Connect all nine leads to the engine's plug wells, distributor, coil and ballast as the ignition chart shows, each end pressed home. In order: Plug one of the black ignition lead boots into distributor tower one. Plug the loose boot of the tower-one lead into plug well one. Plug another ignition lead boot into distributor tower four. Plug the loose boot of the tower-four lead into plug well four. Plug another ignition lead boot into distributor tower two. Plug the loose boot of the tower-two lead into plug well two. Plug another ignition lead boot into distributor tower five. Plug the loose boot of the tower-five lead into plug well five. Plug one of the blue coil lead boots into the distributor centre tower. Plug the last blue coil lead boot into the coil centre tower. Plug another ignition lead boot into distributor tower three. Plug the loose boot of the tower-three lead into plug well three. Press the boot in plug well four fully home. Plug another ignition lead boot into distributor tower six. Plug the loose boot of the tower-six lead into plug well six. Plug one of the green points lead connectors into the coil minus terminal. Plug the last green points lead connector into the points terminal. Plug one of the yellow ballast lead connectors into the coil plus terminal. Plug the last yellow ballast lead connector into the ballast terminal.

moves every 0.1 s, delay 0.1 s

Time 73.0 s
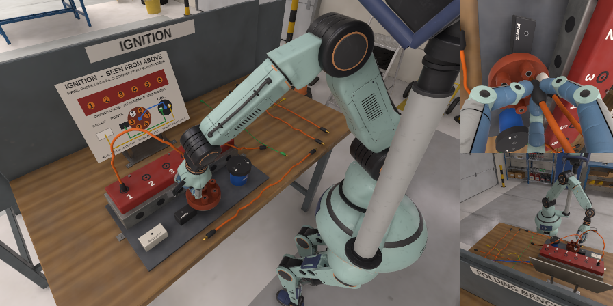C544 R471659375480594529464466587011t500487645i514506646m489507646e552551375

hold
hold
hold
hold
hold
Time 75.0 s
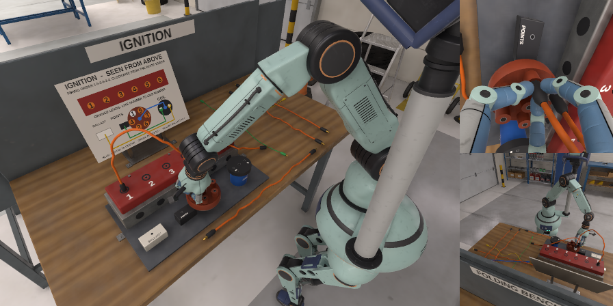C544 R471668376483595527463469588010t500488644i514506646m489508646e547554375

hold
hold
R499506501
R499503501
R499500501
R499497501
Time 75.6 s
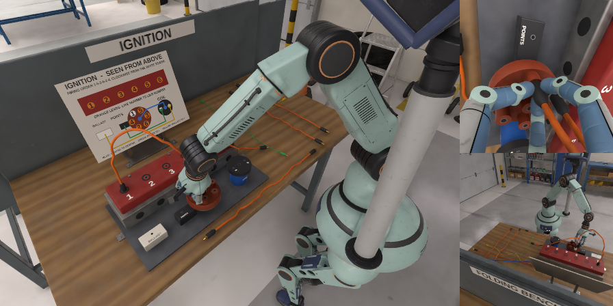C544 R471668376483595527463469588011t500488644i514506646m489508646e547554376

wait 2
R500498500
hold
Rt500509496i485494492m514492492
Rt500503499i495498498m505497498
Rt500499500i501500500m499500500
Rt500497500i503502500m497501500
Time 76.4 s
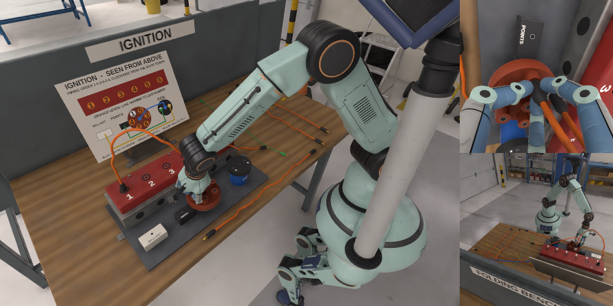C544 R471667376484595527463469588013t500487645i515506647m488507647e547554376

Rt500495499i504503499m496502499
Rt500493500i504504499m494504499
Rt500495501m495503500
hold
Ri500502501
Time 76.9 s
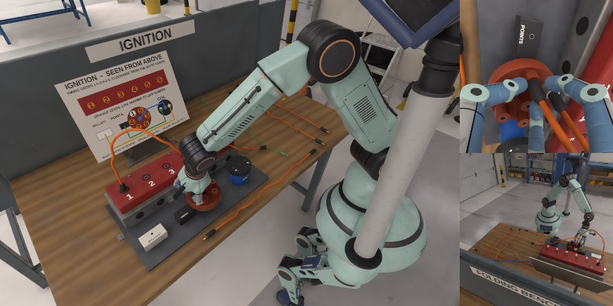C544 R471667376483595527463469588027t500479646i519510646m481511646e548554376

R502496498
R503491494
R505484491
R506479488
R507477487
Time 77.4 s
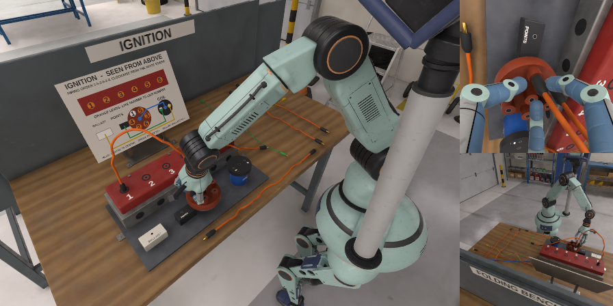C544 R473660372483595527463469588027t500478646i519511647m481511646e552551375

R506479488
R504487493
hold
hold
hold
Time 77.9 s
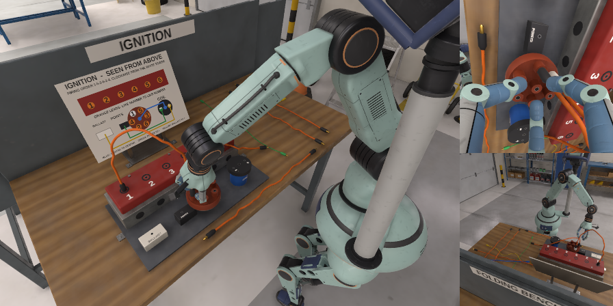C544 R475654369483595527463469588027t500478646i519511647m481511646e555549374

hold
R504487494500499500500t500493500i505503499m494503500
R509473489499497499500t500492500i506503499m493504500
R516469493498491498500i506503500
R519472502497485497500
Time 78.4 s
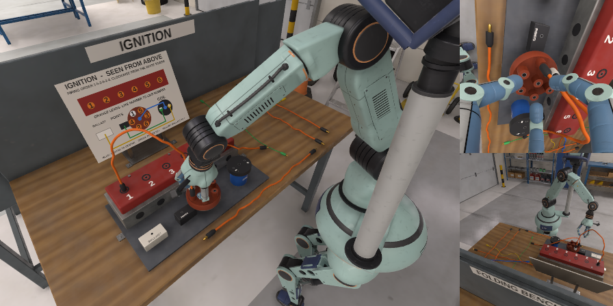C544 R478647366483595525459470586039t500472646i523514646m476514646e559546374

R520479511497483496500
R520486518497482496500
R519494525498482496500
R519499530499482495500
R521504536500483494500
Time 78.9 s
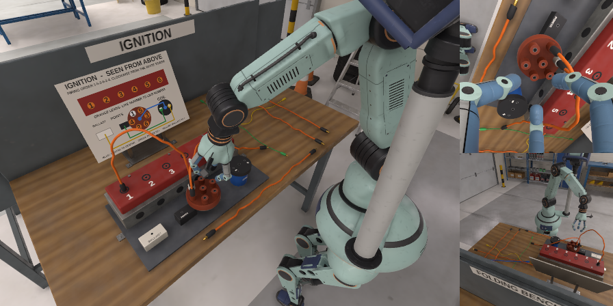C544 R489639375483597515431478569043t500471646i526515647m474515646e574539381

R522509541501483494500
R524512543501483493500
R525513544501483493500
R525515545501483494500
R525515545501483495500
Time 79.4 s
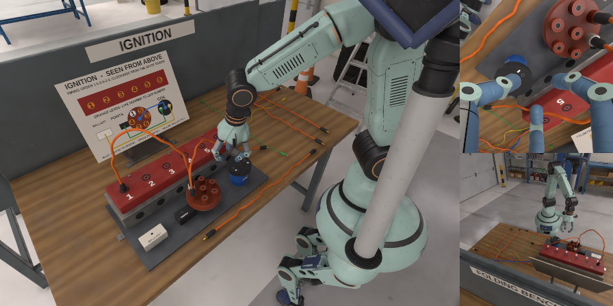C544 R503646400491599510409488540043t500471646i526515647m474515646e582537387

R524515545501483495500
R524516546501482495500
R522517545501482496500
R519517543501482496500
R518518540501482496500
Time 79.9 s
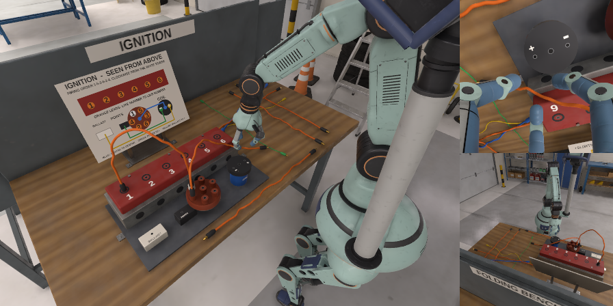C544 R516654424495600507400495507043t500471646i526515647m474515646e581538393

R517520539500482495500
R517521537500482495500
R517523536499481495500
R518526535499482496500
R519530533499483496500
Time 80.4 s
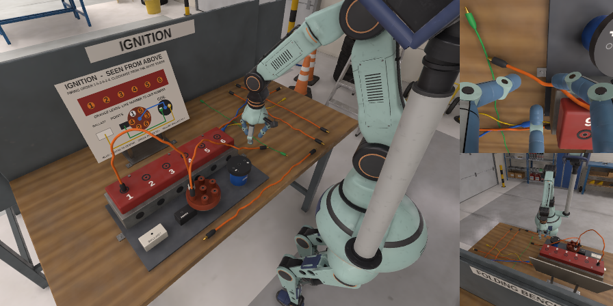C544 R526667444501600504404502473043t500471646i526515647m474515646e573543404

R519534528499485497500
R517538523499488498500
R513535514499493498500
R508528506
R504515501
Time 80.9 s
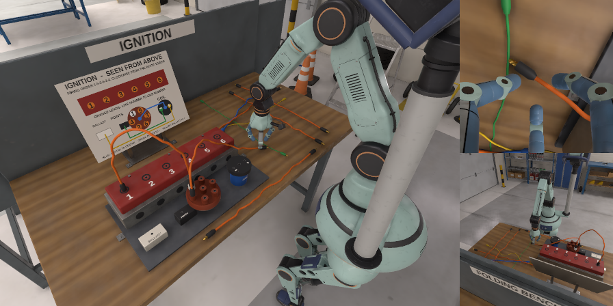C544 R534685455504600501410504456043t500471646i526515647m474515646e566552417

hold
hold
R500500500
R500501500
R503507502
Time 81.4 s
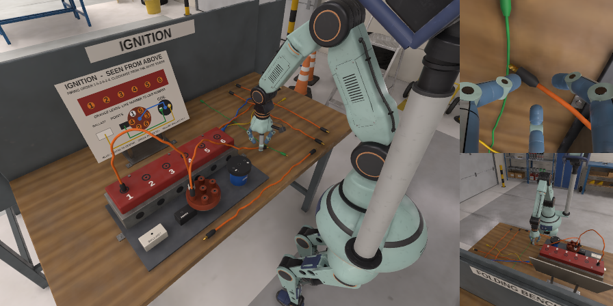C544 R534686455504600502410505456043t500471646i526515647m474515646e565552417

R505513504501500501500
R505514504
R504511502500500500500
R504508501
R503506501
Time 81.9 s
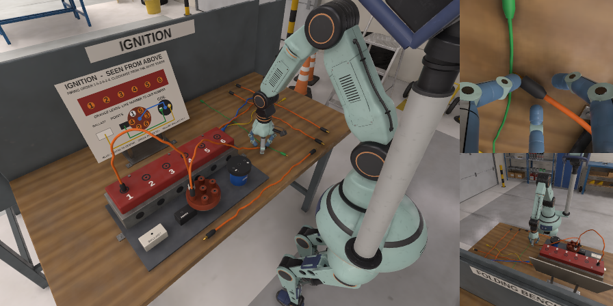C544 R537692456504600502410504456043t500470646i526515647m474515646e564555421

hold
Rt500500501
R500501500t500500501
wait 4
Ri496498501m503498501
hold
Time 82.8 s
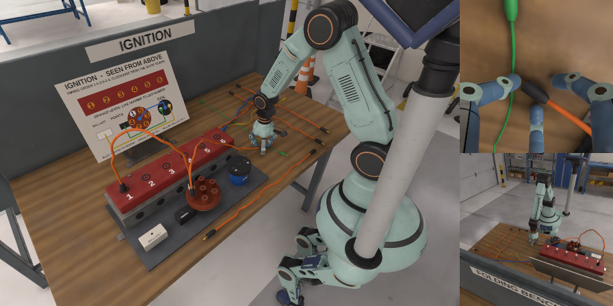C544 R537693456504600503410505456043t500471647i526515647m474515646e564556421

Rm504498501
Ri496498501m504498501
Ri496497500m504498500
Ri495497500m505497500
Ri494497499m505497500
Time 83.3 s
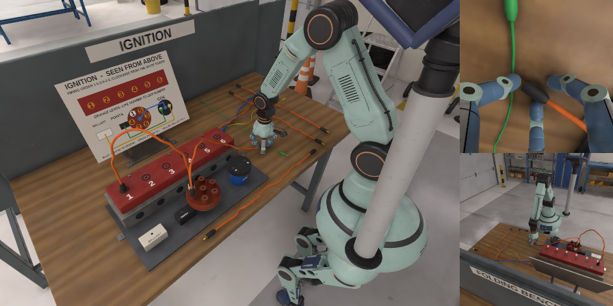C544 R537693456504600503410505456035t500471647i520512648m479512648e564556421

Ri495497499m505497499
Ri496498499m505497499
Rm503498499
hold
Ri497499499m504498499
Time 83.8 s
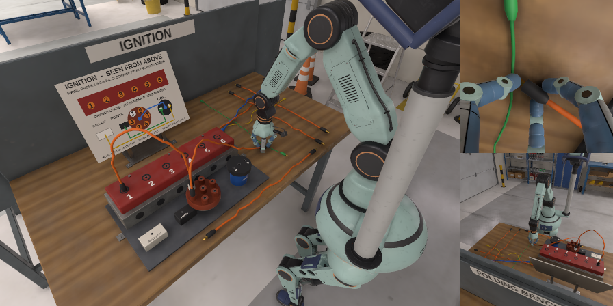C544 R537693456504600503410505456026t500471647i515508647m485509647e564556421

R499500499500500499500i496498498m505497498
R498496498503500493500m506497498
R497492498506500487500i495498498
R496489499508500484500m505499498
R497488499509500483500i494500498m504501498
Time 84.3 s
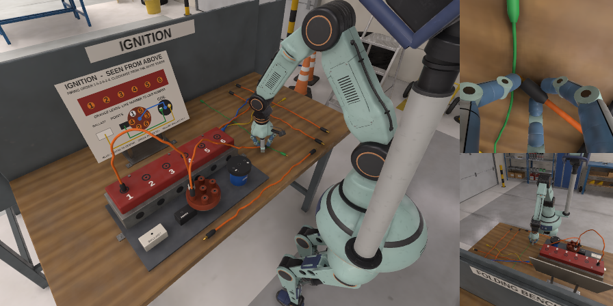C544 R537691456514599507411516457024t500470647i514507647m487507647e561556419

R497488499509500483500i493501498m503502499
R497488499508500483500
R497489499508500483500
R497489498509500483500
R497489498509500482500
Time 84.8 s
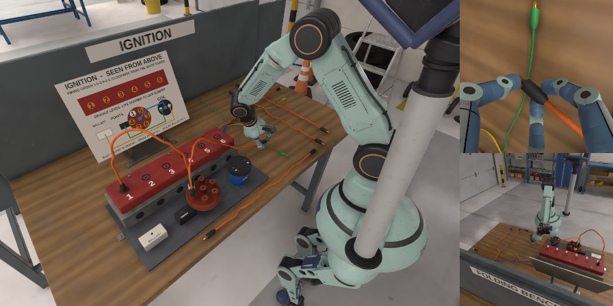C544 R536684456544587522422549462025t500471647i512508647m485509647e552560414

R497489499508500482500
R497490499508500483500
R498491499508500484500
R499494499505500490500
hold
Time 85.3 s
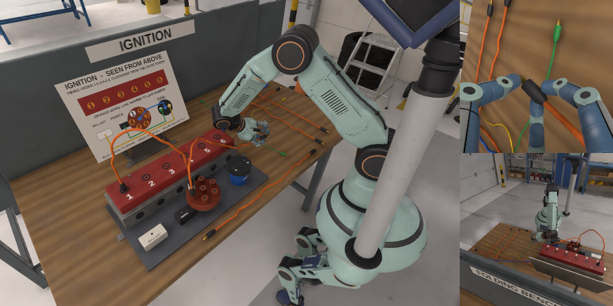C544 R535677456568565534442576472025t500471647i512508646m485509647e541569412

hold
hold
hold
hold
R499499499503500494500
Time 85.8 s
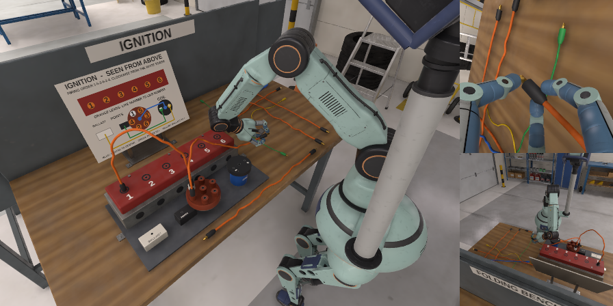C544 R535676456570562535444579473024t500471647i512508646m485509647e540570412

R499498499505500490500
R498499499503500493500
hold
hold
hold
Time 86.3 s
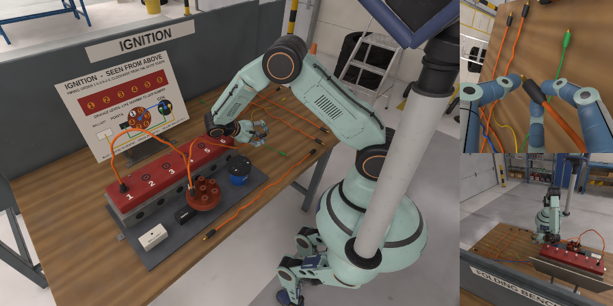C544 R535676455576553537452585477024t500471647i512508646m485509647e537574412

hold
Rt500503501i500498500m504497499
Ri500497500m503497499
Rt500504501i499496500m503496499
Rt500505500m504497498
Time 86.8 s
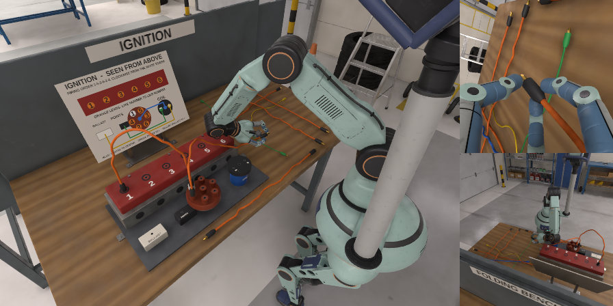C544 R535676455576553537452585477021t500474648i514506647m486507647e537574412

Rt500506499i496499499m505498498
Rt500506499i494502499m506499498
Rt500506499i494502498m507500498
hold
hold
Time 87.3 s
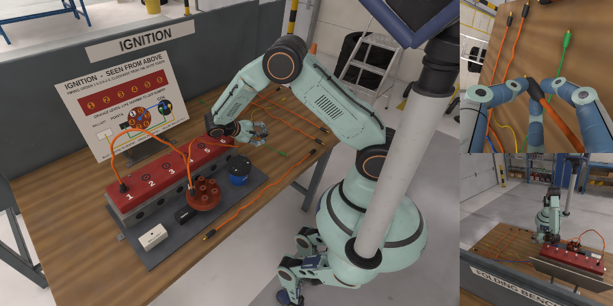C544 R535676455576553537452585477016t500481647i513507648m487507647e537574412

hold
R500492500t500506497i491495495m508495495
R500482500t500512495i484491491m515491491
R497471499499499501500t500516492i478488486m521488486
R494465498496498502500t500514493
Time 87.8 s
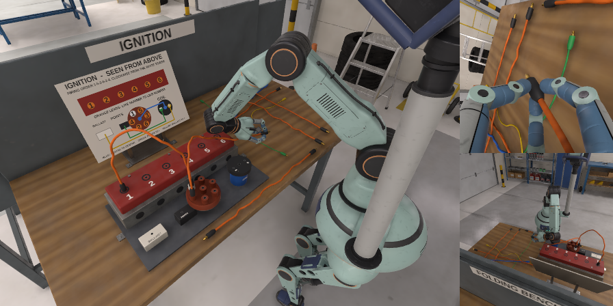C544 R534668455575554537452584476012t500485646i512506647m488506647e540569410

R488464496492496505500m522490487
R482466494489493507500i480490488
R479471492488491508500
R478476491487490508500t500512494
R477479491487490508500
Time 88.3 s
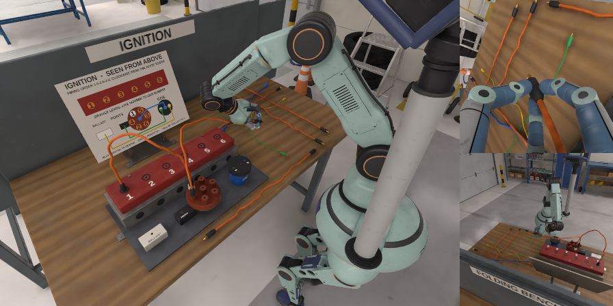C544 R526653452564568535447572456011t500485646i511506646m488506647e549558405

R476481491488490508500
R474482490487490508500
R473484489487491508500m523491486
R471486489487491508500
R469488488486491508500
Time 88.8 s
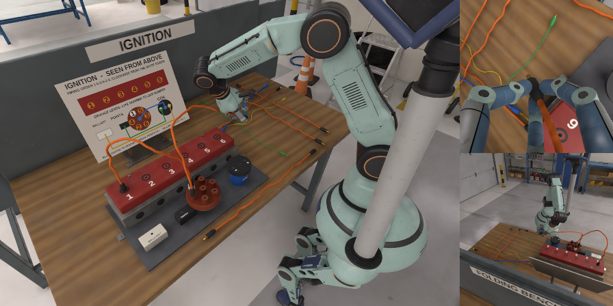C544 R511644446547584526448550431011t500485646i512506646m488506647e555553402

R468489488486491508500
R469489488486491508500
R470489488487491507500i479491487m523492486
R470489489487491508500
R469490488486491508500
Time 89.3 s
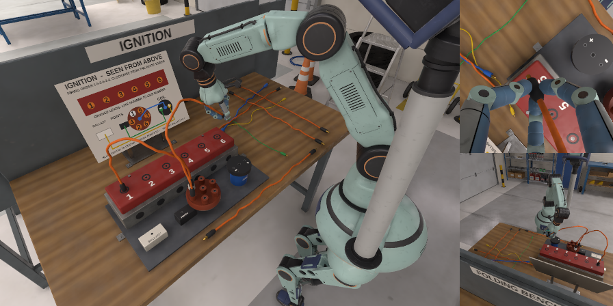C544 R492637438529595508458520411011t500485646i511506646m488506647e552555403

R470493488486491507500
R470497489486491507500i480491488m523493486
R471499489486491507500
R472502489486490506500
R472504489486490506500
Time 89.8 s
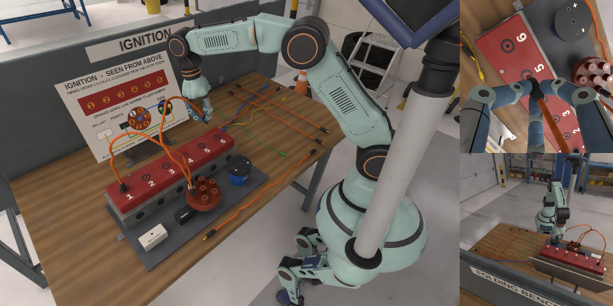C544 R477635432518598489472494404011t500485646i512506646m488506647e546561406

R474507489486490506500
R476509489486490507500
R477512489487490507500
R479516488488490507500i479492488m524494486
R483527487489491506500
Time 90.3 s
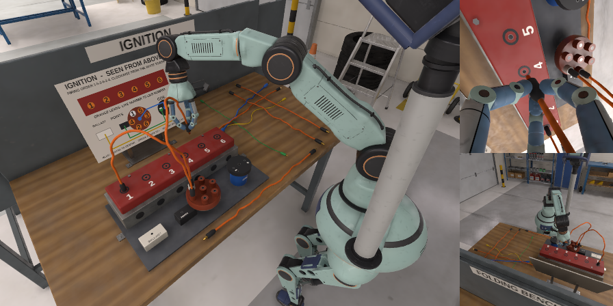C544 R462640424511593465496465406011t500486646i512506647m488506647e534577411

R488535488491494505500
R495533491495497503500
R500526494t500510495i477492487
R501515497500500501500
hold
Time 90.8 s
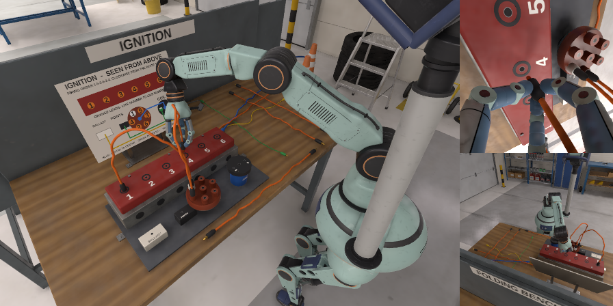C544 R459655420509590458504457410011t500486645i513506647m489507647e531582412

hold
hold
R500501500t500509496i477493487
hold
R500501500
hold
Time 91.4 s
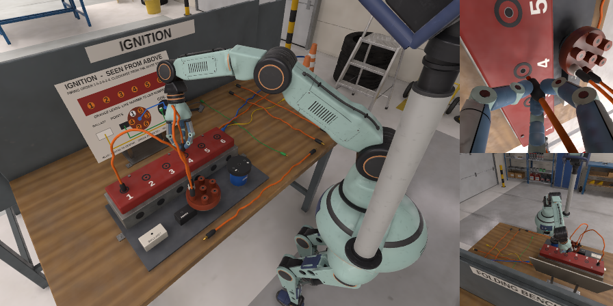C544 R459655420509590458504458409011t500487645i512507647m489507647e531582412

hold
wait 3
Rt500508496i476493486
hold
Rt500507496m524493485
hold
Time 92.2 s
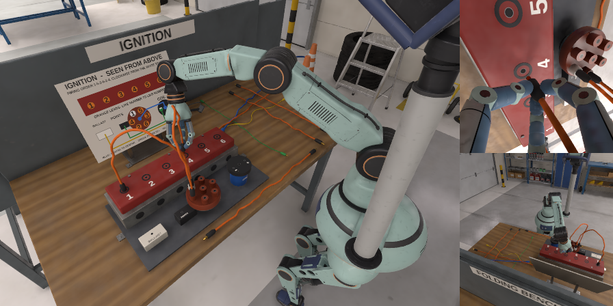C544 R459656420509590458504458409011t500487645i512507647m489507647e531582412

hold
Rt500507497
hold
hold
hold
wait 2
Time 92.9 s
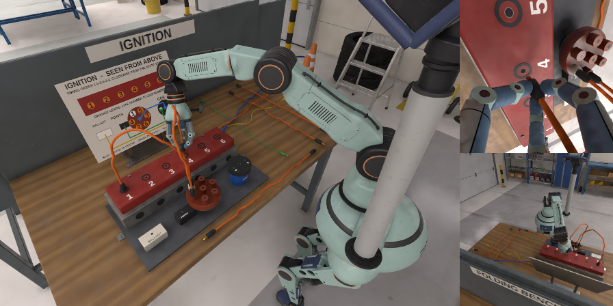C544 R459656420509590458504458409011t500486646i512507647m489507646e531582412

hold
Rt500507497
hold
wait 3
R499505501503500498500
R499508501505500496500
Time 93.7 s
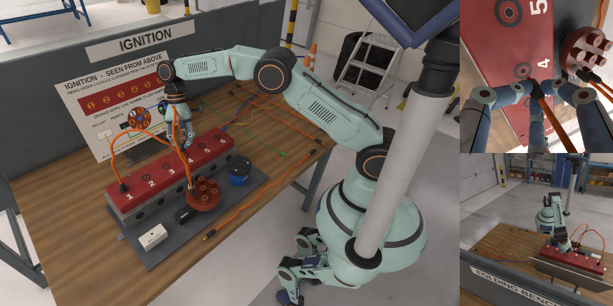C544 R459656420509590458504458409010t500486646i512507647m489507646e531582412

R499508500504500496500
R499505499t500506497i476494487
R500505500
R501505500
R501506500i476493486
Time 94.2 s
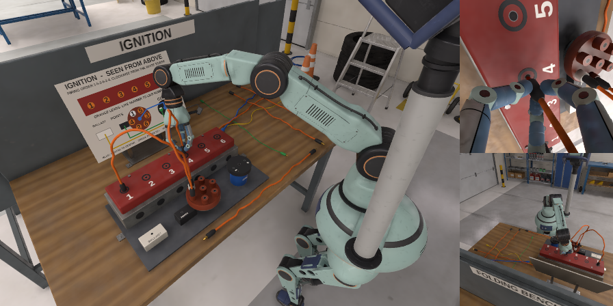C544 R458660420513592463502462407010t500486646i511507647m490507646e529585411

R500507500
R500508500m524494486
R500509500
R500509500
R500511500
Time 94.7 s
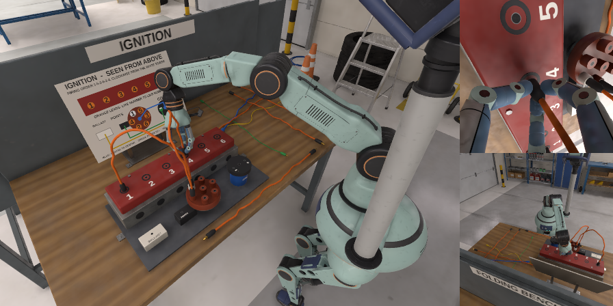C544 R459662420513592463502462407011t500486645i512508647m489507646e529586412

R500513500
R500513499
R500511499t500511495i479487487m519486488
hold
hold
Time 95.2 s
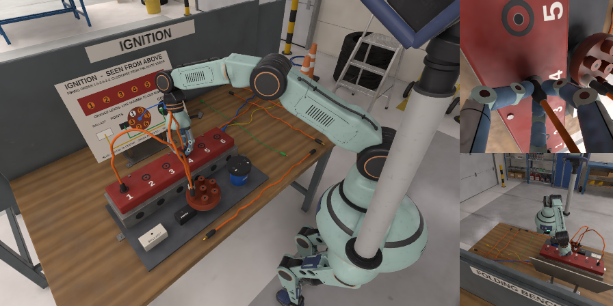C544 R459664420512592463502462407011t500488644i512508647m489510646e529587412

R500506499
R500503499
R500500499
R500498500
hold
R500499500
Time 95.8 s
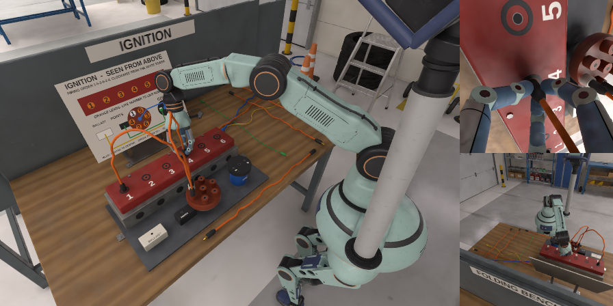C544 R458663420513592463502463407011t500487645i512507647m489508647e529586412

Rt500511494i479489487m520488487
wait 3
Rt500506497i489494494m510494494
Rt500501500i499500500m501500500
Rt500498500i502501500m498501500
Rt500496500i503502500m497502500
Rt500493500i507504499m493503499
Rt500492501
Rt500497501i503502499m496501500
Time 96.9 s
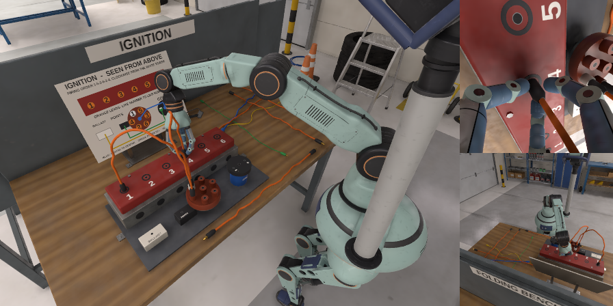C544 R458663420513592463502462407024t500480645i518510647m484511647e529586412

hold
R500498502
R499494505m500499500
R498488509t500499500
R497483513
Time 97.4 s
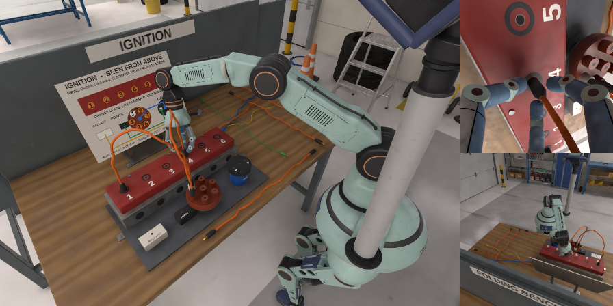C544 R458661422513592463502462407028t500479646i519511647m481511647e529587412

R497480515
R496479515
R497483512
R499494506
R500499501
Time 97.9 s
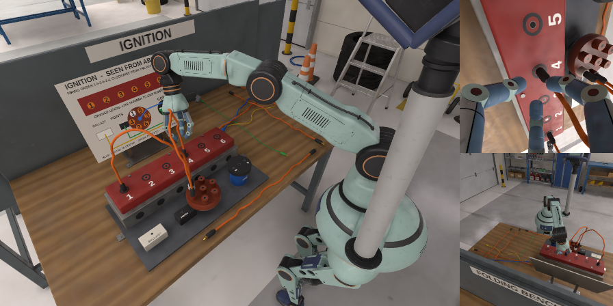C544 R457651429513592463502463407028t500478646i519511647m481511647e527592415

hold
hold
hold
R503492509501506498500t500494500i505503500m495503500
R507483518502512496500t500493500i506504500m494504500
R514483522502515496500
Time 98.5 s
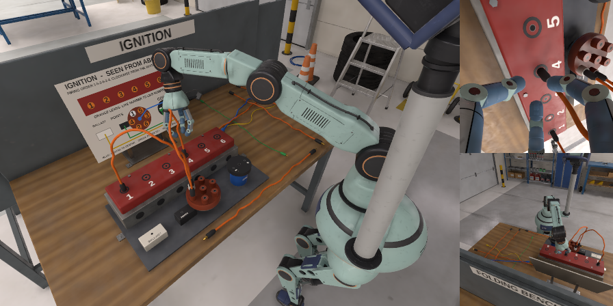C544 R458649431512592463495464407034t500475646i521512647m479512647e528593416

R522488523502516495500
R529491523502517495500
R533494523502518495500
R537496523503518495500
R539499522503517495500
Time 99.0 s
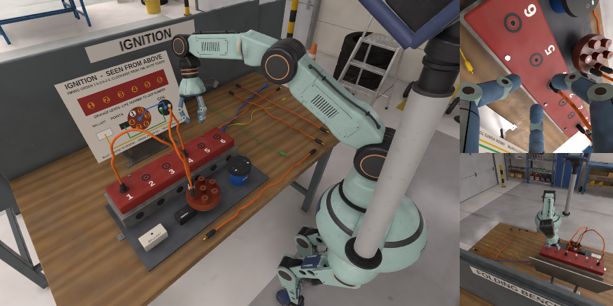C544 R472644444509593463463469413042t500471646i525515647m475515647e538579421

R541500522503517495500
R543501524503517495500
R544501524503517495500
R545502524503517495500
R545503524503517495500
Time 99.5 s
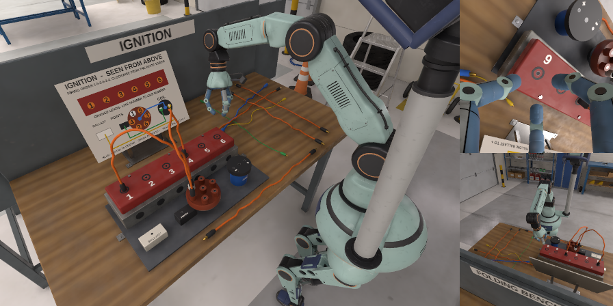C544 R495644457505594466434477429042t500471646i525515647m475515647e553564422

R546504524503517495500
R546504524503517495500
R547504523503518495500
R546504521504518495500
R546505520504517495500
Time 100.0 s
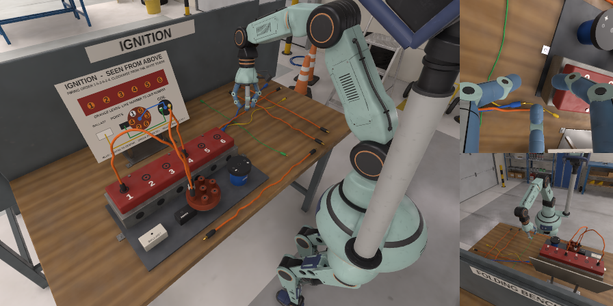C544 R520647470502595470412487454042t500471646i525515647m475515647e566556424

R546506519503517496500
R546506518503517496500
R546507516503517495500
R545507515504518495500
R544508514504518496500
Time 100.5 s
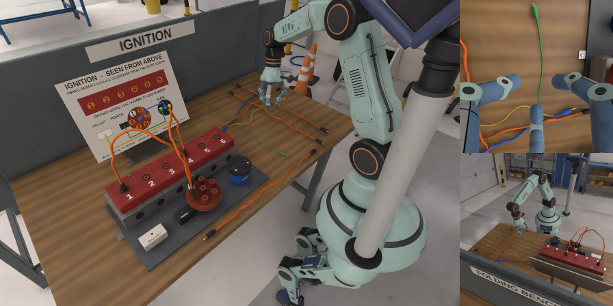C544 R548651480500597476401497489042t500471646i525515647m475515647e579551425

R544510513503517496500
R543511512503517496500
R543511512504518496500
R542512511505517496500
R541514510504517496500
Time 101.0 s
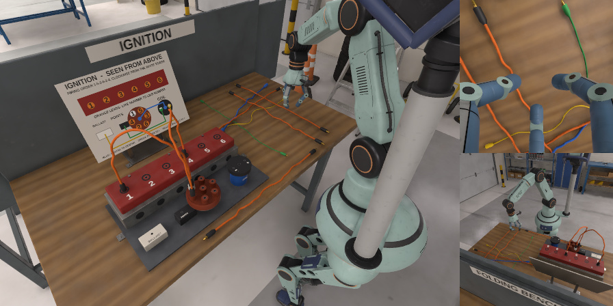C544 R570656487499598482402502519042t500471646i525515647m475515647e585549426

R540515510504517496500
R540516510504518496500
R540518508505518496500
R540520507505517497500
R540522506505517497500
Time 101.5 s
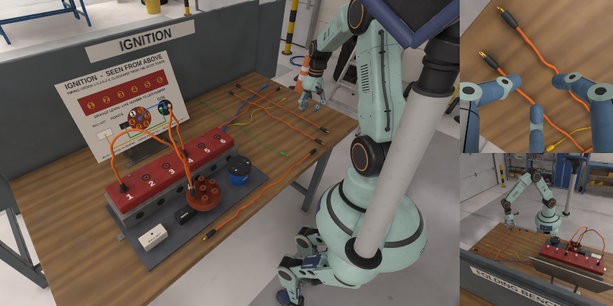C544 R594666492500600490416505554042t500471646i525515647m475515647e594550430

R540524506505517497500
R537529502504515497500
R531533499503512497500
R520532497502507498500
R510527496501503499500
